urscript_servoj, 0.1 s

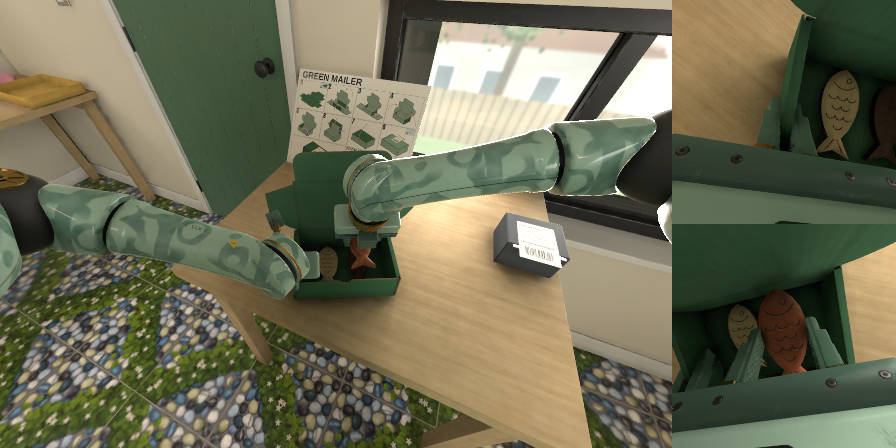R joints 109 20 -110 102 95 -82 110, 538 -52 94, 35 1 -94, 3 -100 0, 47. L joints 98 26 -113 116 66 -91 134, 512 90 36, 57 2 -82, 4 -100 0, 9. Torso joints 250. Base. Head 0 46. Camera 185 0 506, 70 0 -72, 0 -100 0
servoj([1.9077, 0.3404, -1.9196, 1.7867, 1.6658, -1.4231, 1.9171]) # right
rq_move(147) # right
servoj([1.7046, 0.4468, -1.9802, 2.0247, 1.1606, -1.5960, 2.3459]) # left
rq_move(234) # left
set_torso([0.250])
set_base([0.000, 0.000, 0.0000])
set_head([0.0014, 0.7977])

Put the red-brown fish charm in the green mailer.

servoj([1.8268, 0.3292, -1.9450, 1.7555, 1.5632, -1.3779, 1.9253]) # right
rq_move(169) # right
servoj([1.7024, 0.4443, -1.9812, 2.0193, 1.1601, -1.5944, 2.3430]) # left
rq_move(255) # left
set_base([0.000, 0.000, -0.0003])
set_head([-0.0004, 0.8001])
